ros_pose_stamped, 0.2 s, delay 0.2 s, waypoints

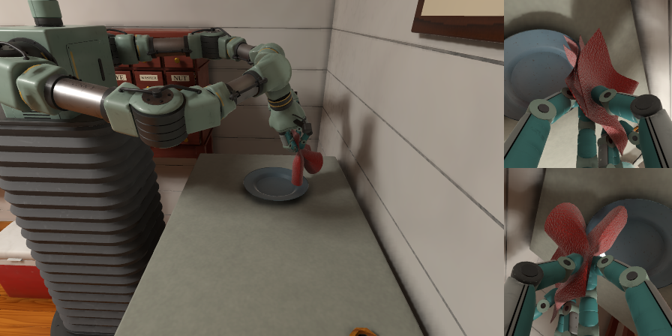R 681 -49 169, 33 30 -89, -94 5 -33, 0, tips 0 -13 147, 5 2 147, -5 4 147. L 680 37 169, 33 -29 -90, 94 6 33, 1, tips 0 12 147, 5 -4 148, -4 -4 148. Camera 584 -812 500, -3 88 -47, 100 4 1
right_pose: {position: {x: 0.6806, y: -0.0485, z: 0.1688}, orientation: {x: -0.690, y: 0.687, z: -0.011, w: 0.229}}
right_gripper: {position: 0.0004}
right_thumb: {thumb_x: 0.0000, thumb_y: -0.0134, thumb_z: 0.1466}
right_index: {index_x: 0.0047, index_y: 0.0022, index_z: 0.1468}
right_middle: {middle_x: -0.0049, middle_y: 0.0035, middle_z: 0.1473}
left_pose: {position: {x: 0.6797, y: 0.0373, z: 0.1686}, orientation: {x: 0.687, y: 0.690, z: 0.016, w: 0.226}}
left_gripper: {position: 0.0007}
left_thumb: {thumb_x: 0.0000, thumb_y: 0.0123, thumb_z: 0.1471}
left_index: {index_x: 0.0053, index_y: -0.0040, index_z: 0.1479}
left_middle: {middle_x: -0.0045, middle_y: -0.0042, middle_z: 0.1478}

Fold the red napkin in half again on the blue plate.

right_pose: {position: {x: 0.6805, y: -0.0484, z: 0.1686}, orientation: {x: -0.690, y: 0.687, z: -0.011, w: 0.229}}
right_gripper: {position: 0.0374}
right_thumb: {thumb_x: 0.0000, thumb_y: 0.0150, thumb_z: 0.1283}
right_index: {index_x: -0.0287, index_y: -0.0167, index_z: 0.1148}
right_middle: {middle_x: 0.0288, middle_y: -0.0169, middle_z: 0.1149}
left_pose: {position: {x: 0.6799, y: 0.0376, z: 0.1687}, orientation: {x: 0.687, y: 0.691, z: 0.016, w: 0.226}}
left_gripper: {position: 0.0397}
left_thumb: {thumb_x: 0.0000, thumb_y: -0.0168, thumb_z: 0.1277}
left_index: {index_x: -0.0293, index_y: 0.0165, index_z: 0.1147}
left_middle: {middle_x: 0.0289, middle_y: 0.0167, middle_z: 0.1144}
